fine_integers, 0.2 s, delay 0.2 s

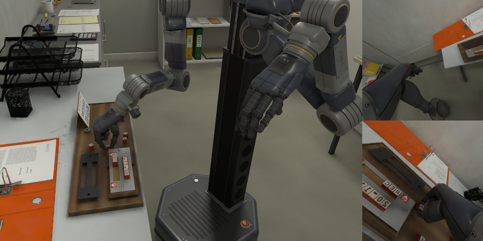R 453 -82 778, 0 0 -100, 95 -30 0, 2, tips 15 34 124, 16 58 125, 7 44 73, -10 40 65, -21 39 59. L 322 429 1111, 0 0 -100, -100 0 0, 96, tips 15 12 123, 21 -106 124, 4 -106 125, -13 -107 122, -28 -104 102. Base. Camera 810 773 1461, -53 -66 -54, -79 61 4
45335,-8170,77755,25279,18587,-12,236,1489,3361,12440,1580,5821,12545,658,4374,7310,-968,4037,6470,-2138,3896,5860,32166,42946,111119,22194,-22185,0,9600,1502,1200,12308,2111,-10567,12423,399,-10621,12530,-1255,-10690,12154,-2815,-10437,10222,0,0,0

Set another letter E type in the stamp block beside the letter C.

45155,-8323,80447,26737,16466,46,0,1573,4131,12257,1667,5156,12386,660,4377,6880,-961,4000,6044,-2091,3896,5531,32168,42959,111116,22187,-22177,4,9600,1502,1200,12308,2111,-10567,12423,399,-10621,12530,-1255,-10690,12154,-2815,-10437,10222,2,3,-1
